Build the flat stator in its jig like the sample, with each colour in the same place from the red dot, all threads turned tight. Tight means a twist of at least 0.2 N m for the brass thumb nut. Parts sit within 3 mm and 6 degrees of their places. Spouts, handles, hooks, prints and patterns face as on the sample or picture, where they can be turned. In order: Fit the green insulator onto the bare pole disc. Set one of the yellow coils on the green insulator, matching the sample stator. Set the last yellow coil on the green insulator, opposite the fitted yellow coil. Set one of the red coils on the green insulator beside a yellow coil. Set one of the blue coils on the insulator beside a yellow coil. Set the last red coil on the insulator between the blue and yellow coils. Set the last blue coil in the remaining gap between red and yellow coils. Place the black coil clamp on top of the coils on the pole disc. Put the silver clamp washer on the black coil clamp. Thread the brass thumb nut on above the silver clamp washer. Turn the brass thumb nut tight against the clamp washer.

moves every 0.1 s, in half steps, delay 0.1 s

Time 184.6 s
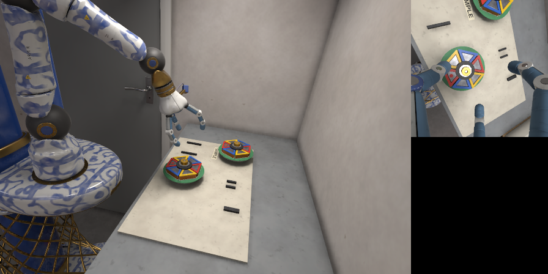C528 R494595425541591508550485415100t500442647i550529647m450529647e398501403

hold
hold
hold
hold
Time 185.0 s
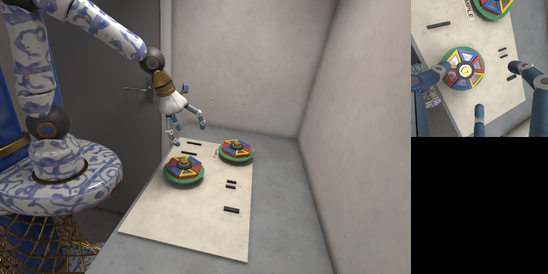C528 R494595425541591508550485415100t500442647i550529647m450529647e398501403

hold
hold
hold
hold
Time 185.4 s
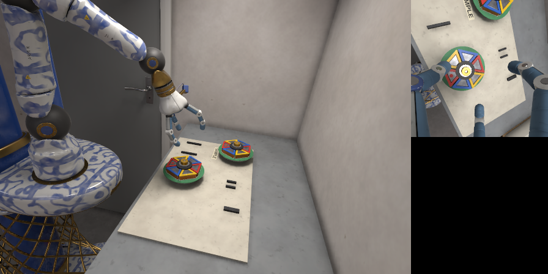C528 R494595425541591508550485415100t500442647i550529647m450529647e398501403

done
